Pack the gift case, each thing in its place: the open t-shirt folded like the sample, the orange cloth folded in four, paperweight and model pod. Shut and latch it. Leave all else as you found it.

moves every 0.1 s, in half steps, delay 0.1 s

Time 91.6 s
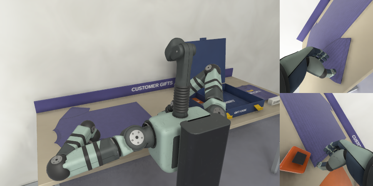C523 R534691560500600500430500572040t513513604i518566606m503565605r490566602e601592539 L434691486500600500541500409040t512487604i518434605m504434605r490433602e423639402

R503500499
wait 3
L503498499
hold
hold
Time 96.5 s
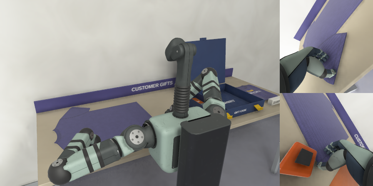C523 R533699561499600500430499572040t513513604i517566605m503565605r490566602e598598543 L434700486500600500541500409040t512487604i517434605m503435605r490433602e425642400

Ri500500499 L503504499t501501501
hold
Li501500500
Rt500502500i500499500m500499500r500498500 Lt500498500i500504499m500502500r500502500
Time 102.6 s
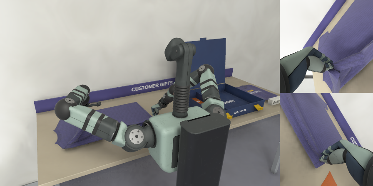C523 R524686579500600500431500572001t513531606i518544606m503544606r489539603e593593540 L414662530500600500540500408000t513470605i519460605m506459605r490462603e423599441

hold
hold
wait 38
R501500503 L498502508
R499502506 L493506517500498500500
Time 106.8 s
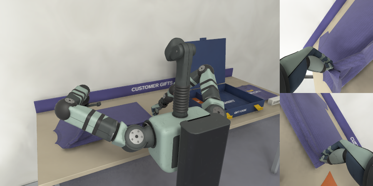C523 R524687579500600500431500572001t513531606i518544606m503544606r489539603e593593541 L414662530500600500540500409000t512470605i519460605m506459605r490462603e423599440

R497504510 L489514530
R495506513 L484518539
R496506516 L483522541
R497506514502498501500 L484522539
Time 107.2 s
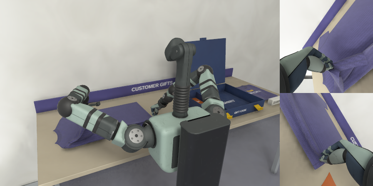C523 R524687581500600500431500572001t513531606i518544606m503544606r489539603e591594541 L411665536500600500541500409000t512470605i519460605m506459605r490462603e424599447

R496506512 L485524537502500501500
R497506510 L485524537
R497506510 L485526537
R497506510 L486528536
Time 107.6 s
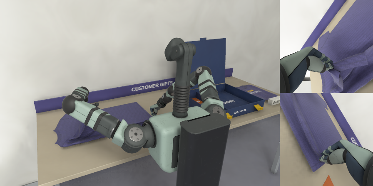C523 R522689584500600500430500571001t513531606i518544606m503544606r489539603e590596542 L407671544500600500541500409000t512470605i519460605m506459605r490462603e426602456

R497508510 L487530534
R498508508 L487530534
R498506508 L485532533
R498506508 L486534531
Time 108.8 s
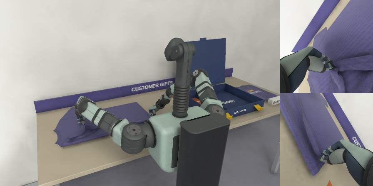C523 R520695589500600500430499571001t513531606i518544606m503544606r489539603e586601545 L399692564500600500541500409000t512470605i519460605m506459605r490462603e434619479

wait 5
L502498496
hold
hold
hold
R502498501t503531485i498483492m501493495r500501500 L500500500503500499500t504470486i497515492m499507496r500498500
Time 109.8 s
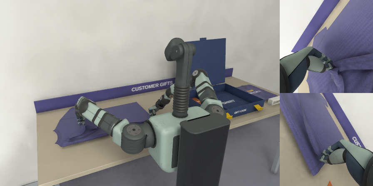C523 R520695589500600500430499571001t513531606i518544606m503544606r489539603e586601545 L398693564500600500541500409000t512470605i519460605m506459605r490462603e434619480

R499500502501502498500t501514494i499497498m500503499r500506500 L499500502t502487494i499500499m498496499r499491501
R498500504t499492498i500512500m500512499r499519501 L500502504504500502500t500507499i500482502m498484501r499481501
R497500505500502500500t499484499i500519499m499516500r500522500 L500502504504500502500t500515499i500479500m498479501r500481500
R499500506500502500500t499480499i500519498m500514499r500518500 L500502504504500502500t500520500i499479499m499483500
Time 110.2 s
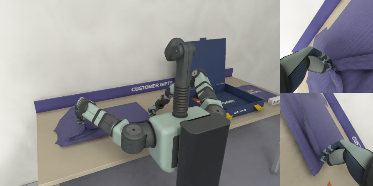C523 R520695590500600501431500572007t513530604i518549606m504551605r488550603e585601545 L398693565499600502541502409007t513470604i518451606m504450605r489449603e434620480

R498500504500502500500t499487500i500512499m500510500r501509499 L500502504504500502500t500512501i499489499m499490500r501493499
R498500504500502500500t500495500i500504500r501504499 L500502504504500502500t500504500r500494499
R498500504500504500500i500500501 L501502503504500500500i500501500
R497500505t500501500 L501500503504500500500i500501500r500497500
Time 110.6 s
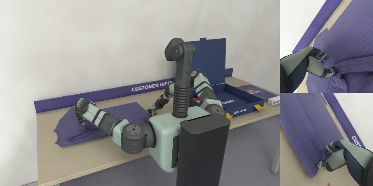C523 R519695592500600500432500573038t512514604i518565605m503563605r489564602e584602545 L397694567498600504541505409037t513485605i518435605m503437606r489438602e434621480

R498500504500502500500 L499502502504500502500
hold
hold
R503498499
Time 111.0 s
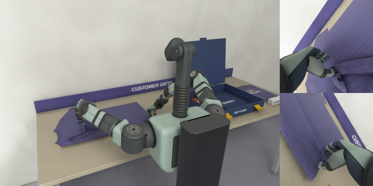C523 R519695592500600500433500574036t512515604i518564606m503564605r490564602e583603545 L397695567498600506541507409036t513485604i518436605m503436606r489436602e434622480

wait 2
R499498506500502500500 L500498504504500502500
R493498517 L496498516507500504500
R489500526500504500500 L493498526512500506500
R485500533500508500500 L490498531517500507500
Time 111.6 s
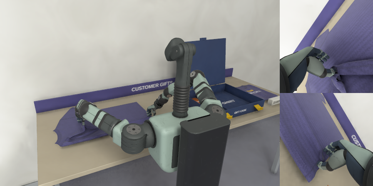C523 R518695594500600500434500575036t512515604i518564606m503564605r490564602e582603545 L396694569497600509541509409036t513485604i518436605m503436606r489436602e435624481

R484498535500510500500 L491498525519500507500
R486494531502508501500 L495496518516500508500
R491486525500510500500 L499484506512500506500
R494472520500514500500 L503470499
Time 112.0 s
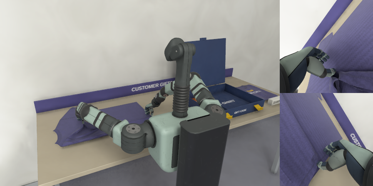C523 R515695601500600500438500578036t512515604i518564606m503564605r490564602e577606546 L394694575491598520540522411036t513485604i518436605m503436606r489436602e435627482

R495460513500516500500 L502458496500500500500
R498456508502514501500 L503456495
R498458504502512501500 L505456494495500497500
R501464498500512500500e496490495 L506462489491500495500
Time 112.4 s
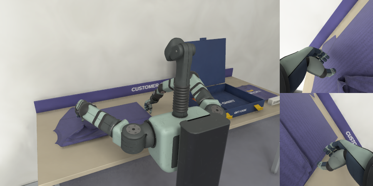C523 R513688605500600500446500584036t512515604i518564606m503564605r490564602e574604544 L394687576490597522540524411036t513485604i518436605m503436606r489436602e434623481

R501464498500510500500 L508462484490500497500e504482505
R504466497500510500500 L509462478490500497500
R505466496500510500500 L513464471488500496500
R504466493500510500500 L515466467489500494500
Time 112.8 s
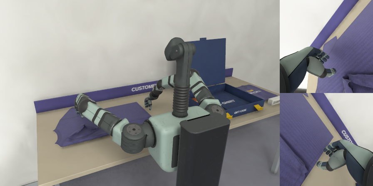C523 R513681605500600500453500588036t512515604i518564606m503564605r490564602e574600543 L395680573493599516540517410036t513485604i518436605m503436606r489436602e434617479

R504470493500508500500 L516470470491500495500
R503478495500506500500 L513476475493500496500
R504488497 L508486484
hold
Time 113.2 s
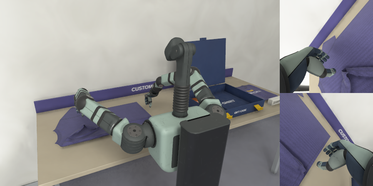C523 R514675604500600500459500591036t512515604i518564606m503564605r490564602e574596541 L398674567496600509541510409036t513485604i518436605m503436606r489436602e433611476

hold
hold
B502500500
B508500500
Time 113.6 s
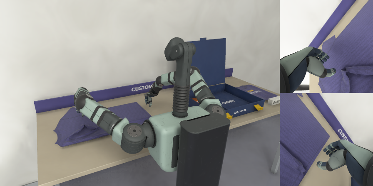C523 R514675604500600500459500591036t512515604i518564606m503564605r490564602e574596541 L398673567497600509541509409036t513485604i518436605m503436606r489436602e433610475

B516500500
B523500500
B530500500
B536500500
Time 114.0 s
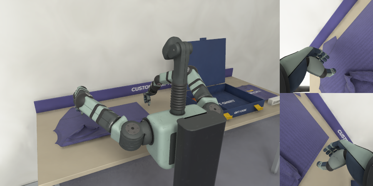C523 R511675610500600500459500591036t512515604i518564606m503564605r490564602e571596546 L395673573497600509541509409036t513485604i518436605m503436606r489436602e431610481

B541500500
R502498496 B545500500
B549500500
B552499500
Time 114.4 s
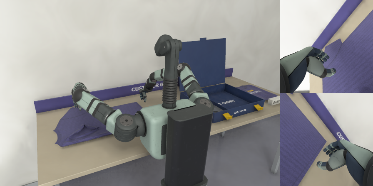C523 R503674626500600500459500591036t512515604i518564606m503564605r490564602e565596561 L388673589497600509541509409036t513485604i518436605m503436606r489436602e424610496

B553499500
B553500500
B552500500
B550500500
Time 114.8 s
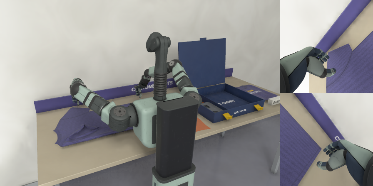C523 R494675647500600500459500591036t512515604i518564606m503564605r490564602e556596582 L379674610497600508541509409036t513485604i518436605m503436606r489436602e415610516

B547500500
B543500500
B538500500
B532500500
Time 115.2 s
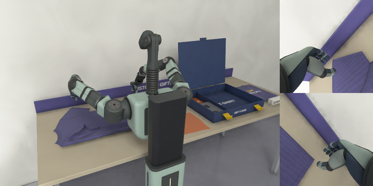C523 R486675664500600500459500591036t512515604i518564606m503564605r490564602e548596600 L371674627497600508541509409036t513485604i518436605m503436606r489436602e406610534

B526500500
B519500500
B511500500
hold
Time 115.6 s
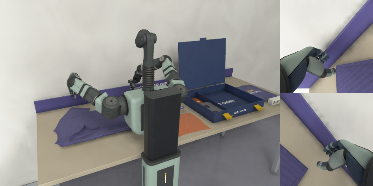C523 R482675673500600500459500591036t512515604i518564606m503564605r490564602e543596610 L367674636497600508541509409036t513485604i518436605m503436606r489436602e402610544

hold
hold
hold
hold
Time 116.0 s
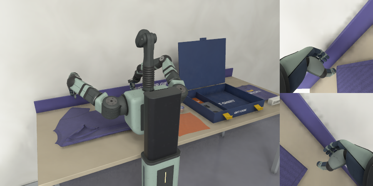C523 R482674673500600500459500591036t512515604i518564606m503564605r490564602e543596611 L367673636497600509541509409036t513485604i518436605m503436606r489436602e401610545

hold
hold
hold
hold
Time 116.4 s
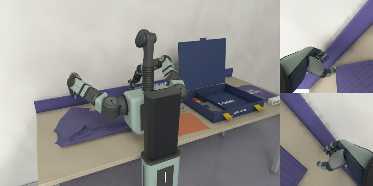C523 R482675673500600500459500591036t512515604i518564606m503564605r490564602e543596611 L367674637497600508541509409036t513485604i518436605m503436606r489436602e402610545

hold
R506506489 L498506499498500499500
R509514475 L494514499
R512522464 L491526500494500499500
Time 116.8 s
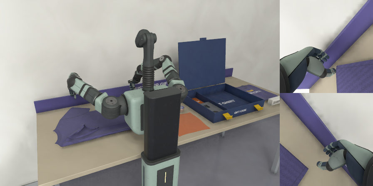C523 R483676672500600500459500591036t512515604i518564606m503564605r490564602e543596611 L366674637497600508541508409036t513485604i518436605m503436606r489436602e402610546

R515530458 L487532500492500498500
R514536460 L488540501492500498500
R513540466 L490542502495500497500
R509542473 L493544501495500497500
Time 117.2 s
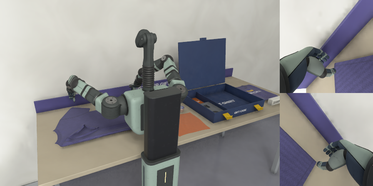C523 R485682664500600500459500591036t512515604i518564606m503564605r490564602e546595611 L363682637499600503541503409036t513485604i518436605m503436606r489436602e404616551

R506544480499500502500 L494544499
R504546488 L498548499498500499500
R504546493 L499550497
R503540495 L501542498
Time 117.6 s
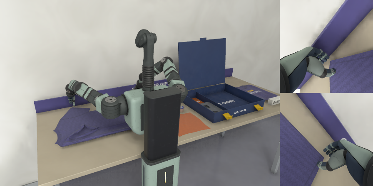C523 R486692661500600500459500591036t512515604i518564606m503564605r490564602e546599613 L362692637500600500541500409036t513485604i518436605m503436606r489436602e407624555

R502530496 L502528496
R502516496 L503514495
hold
hold
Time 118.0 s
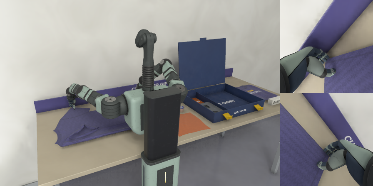C523 R486698661500600500459500591036t512515604i518564606m503564605r490564602e545603615 L361698637500600500541500409036t513485604i518436605m503436606r489436602e409630557

hold
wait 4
L505496494
hold
hold
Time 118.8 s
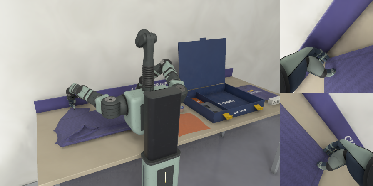C523 R486698661500600500459500591036t512515604i518564606m503564605r490564602e545603615 L362698637500600500541500409036t513485604i518436605m503436606r489436602e408630557

hold
L503500495
R503502499 L505502496
R501504498 L505504496
R501506498 L504504497
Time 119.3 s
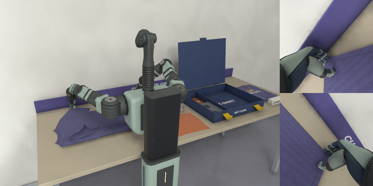C523 R486698661500600500459500591036t512515604i518564606m503564605r490564602e545603615 L362698637500600500541500409036t513485604i518436605m503436606r489436602e408630556

R501504498 L502504496
R503504499 L505502496
R504506497 L505502496
L505502496
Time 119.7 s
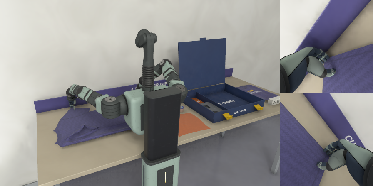C523 R486699661499600500459500591037t512515604i518564606m503564605r490564602e544604615 L362699637500600500541500409036t513485604i518436605m503436606r489436602e409631557

L505506496
L504504497
L504506497
hold
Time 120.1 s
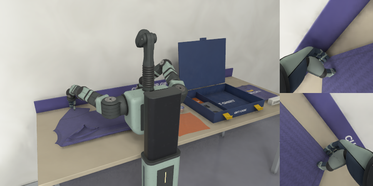C523 R486699661499600500459500591036t512515604i518564606m503564605r490564602e544604615 L361700637500600501541500409036t513485604i518437605m503437605r489436602e409632557

Rt501500501 Lm501499500
R501506498
Li500499500
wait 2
Rt500504500i500496500m500497500r500497500 L504506493t500497500i500503500m500503500r500504500
R505506496t500506500i500494500m500495501r500495500 Lt500495500i500504500m500505500r500505500
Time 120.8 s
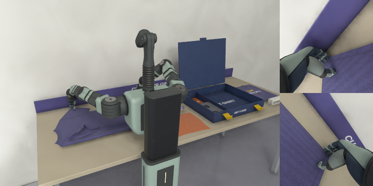C523 R486699661499600500459500591036t512515605i518564606m503564605r490564602e544604615 L362700637500600501541501409036t513485604i518437605m504437605r489436602e409633557

R505506494i500494500 L505506491r500505500
R505506494t500506500i500494500m500495500r500495500 L507504490t500496500i500504500m500504500r500505500
R504506493t500506500i500494500m500494500r500495500 L506506489t500496500i500504500m500504500r500505500
Rt500506500i500494500m500494500r500495500 L505506491t500496500i500504500m500504500r500505500
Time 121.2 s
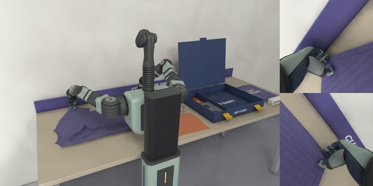C523 R487698660499600500459500591025t512520605i518557606m504558606r490558602e544604615 L362700636500600501541501409026t512480604i517441605m504442605r489443602e408631556

R505504496t500506500i500494500m500494500r500495500 L505506491t500496500i500504500m499504500r500505500
R505504494t501507500i500494500m500494500r500495500 L505506491t500496500i500504500m499504500r500505500
R505506494t500507499i500493499m500494499r500495500 L505506491t500496500i500504500m500504500r500506500
R504506493t500507499i500493499m500494499r500495500 L506506489t500496500i500504500m500504500r500506500
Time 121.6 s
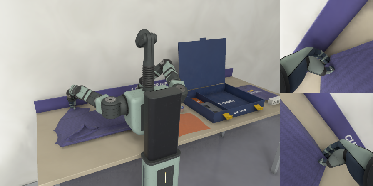C523 R487698659500600500459500591012t513526605i518550606m504551606r490552602e545603615 L362700636500600501541501409018t512477604i517446605m503447605r489449602e406629555

R503504495t500507500i500494500m500495500r500495500 Lt500496500i500504500m500504500r500506500
R503504495t500505500i500495500m500495500r500495500 L505506491t500496500i500504500m500504500r500506500
R505504496t500506500i500494499m500495500r500495500 L505506491t500496500i500504500m500504500r500506500
R505506494t500508499i500493498m500494500r500495500 L505506491t500495500i500504500m500504500r500506500
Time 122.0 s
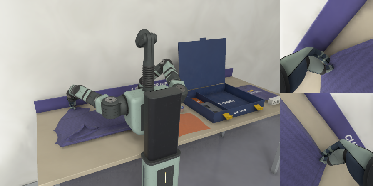C523 R487698658499600500459500591002t512530605i518544606m503545606r490546602e545603615 L363700635500600501541501409009t512472604i517450605m503452605r489456603e405628553

Rm500494499r500495500 L505506491t500496500i500504500m500504500r500505499
R503506495t500506499i499496499m500498499r500494500 Lt500495500i500504500m500504500
Rt502518494i498489496m500495497 Lt500495500i500504500m500504500
Rt503529487i497484492m501491495 L502506496t500495500i500505500m500504500
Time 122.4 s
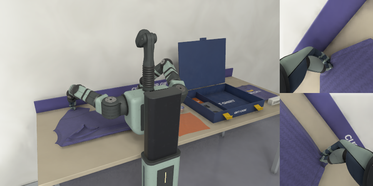C523 R487698658499600500459499591000t512531606i518543606m503543606r489540603e545603614 L363700634500600501541501409001t512469605i517454605m503456605r489461602e404627552

Rt505536482i497479490m501489494 Lt500493499i500505499m500505500
L502506496t500497499i500506498m500505500
Lt501490497m500502499
Lt502478492i499511496m501505497
L503506495t504468485i498516493m501507495
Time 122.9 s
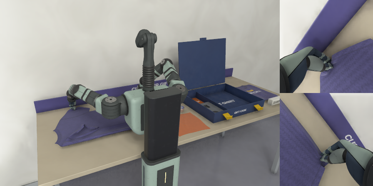C523 R487698658499600500459499591000t511532606i518543606m502542606r489538603e545603614 L363700634500600501541501409000t512469606i518457605m503459606r489462602e404627552

Lt504466483i498519491m501509495
hold
hold
Lt505467483
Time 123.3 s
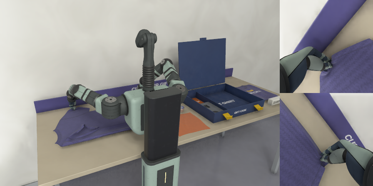C523 R487698658499600500459499591000t511533606i518543606m502542606r489538603e545603614 L363700634500600501541500409000t512466605i517457606m502459605r489462602e404627552

hold
R504504497 L503500495
R505498496 L505492491
R505492494 L505478487499500502500
R505486491 L507460481
R506480489501502498500 L511448479
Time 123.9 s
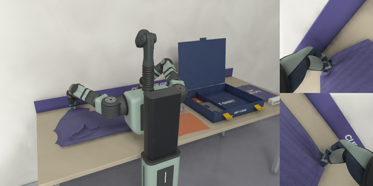C523 R488698657500600500459500591000t511533606i518543606m502542606r489538603e546602614 L364699633500600500541500409000t512466605i517457606m501459605r489462602e403624550

R506478489 L513448475498500499500
R505482491498500499500 L512452472
R505486494 L512454472
R505488494 L512454472
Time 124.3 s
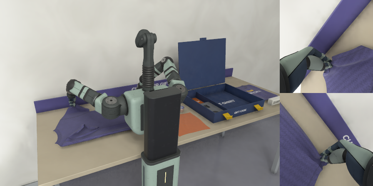C523 R488694655501600500459500591000t511533606i518543606m502542606r489538602e547599613 L366688628500600499541499409000t512466605i517457606m501459605r489462602e399615544

R505490491 L516454470
R507490490 L515454467
R506488492 L515458467
R506490492 L516460465499500502500
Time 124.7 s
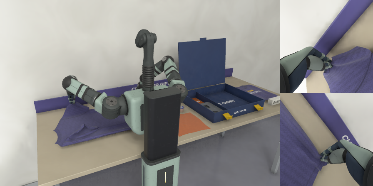C523 R489692654501600499459501591000t511533606i518543606m502542606r489538602e548597612 L368679623500600499541499409000t512466605i517457606m501459605r489462602e397607536

R506490489 L518462466
R507490490 L517466464
R507490490 L518468462e490488463
R508492489 L519470460
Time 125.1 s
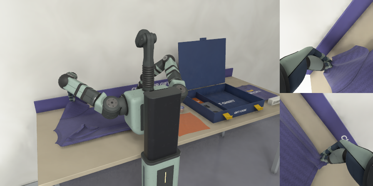C523 R490690652501600499459501591000t511533606i518543606m502542606r489538602e549595611 L371672616499600499541500409000t512466605i517457606m501459605r489462602e395601528

R507492486 L520470458
R507492486 L520472457
R509492487 L521474455
R509492487 L520480457
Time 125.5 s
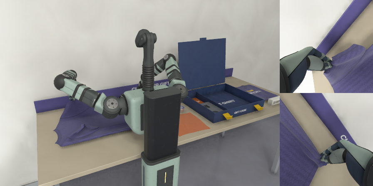C523 R491688650501600499459501591000t511533606i518543606m502542606r489538602e550593611 L375666607500600499541500409000t512466605i517457606m501459605r489462602e393599518

R506494489 L518484466
R504496493 L512490477
L506494489
hold
